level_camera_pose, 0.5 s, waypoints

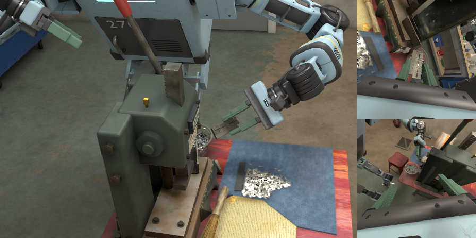R -270 417 909, 74 67 -3, 25 -32 -91, 110. L 78 670 885, -87 49 -8, -42 -64 64, 30. Camera 786, -5 59 81, 100 8 0
R432604477574567497525468409110 L519667471413549492458436564030

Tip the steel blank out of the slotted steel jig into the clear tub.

L500673484410543498461419544016
